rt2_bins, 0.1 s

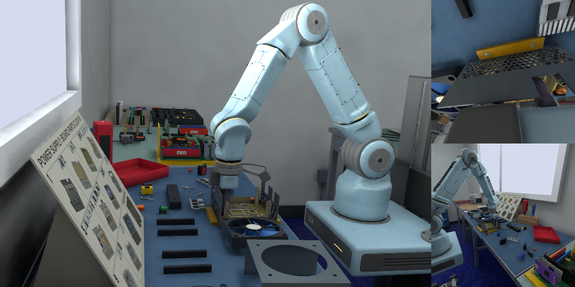R 477 92 35, 0 0 -100, 1 -100 0, 35. Base. Camera 693 1067 411, -18 -96 -21, -98 17 6

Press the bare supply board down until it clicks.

0 118 128 127 128 128 128 131 128 128 128
